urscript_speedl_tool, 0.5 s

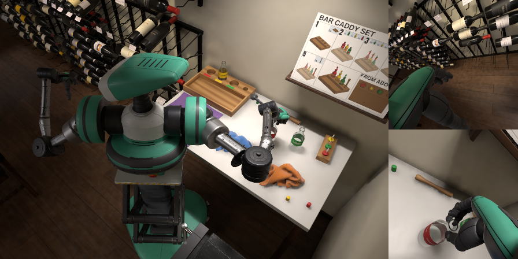R 386 1020 891, 3 100 4, 82 -5 57, 16, tips 14 31 124, 27 62 126, 7 62 125, -10 43 56, -22 42 51. L -648 966 1084, 0 100 0, -3 0 -100, 96, tips 15 12 123, 21 -106 124, 4 -106 125, -13 -107 122, -28 -104 102. Base. Camera 1169, -1 77 64, 100 1 0

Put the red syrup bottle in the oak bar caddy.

speedl(in_tool([0.043, 0.007, -0.103, 0.00, 0.00, 0.00]), a=5) # right
rq_move(252) # right
set_thumb([0.000, -0.003, 0.002]) # right
set_index([0.000, 0.001, 0.000]) # right
set_middle([0.001, 0.001, 0.000]) # right
set_ring([0.000, 0.000, 0.000]) # right
set_little([0.000, 0.000, 0.000]) # right
speedl(in_tool([0.000, 0.000, 0.000, 0.00, 0.00, 0.00]), a=5) # left
rq_move(0) # left
set_thumb([0.000, 0.000, 0.000]) # left
set_index([0.000, 0.000, 0.000]) # left
set_middle([0.000, 0.000, 0.000]) # left
set_ring([0.000, 0.000, 0.000]) # left
set_little([0.000, 0.000, 0.000]) # left
set_base([0.000, 0.000, 0.000])
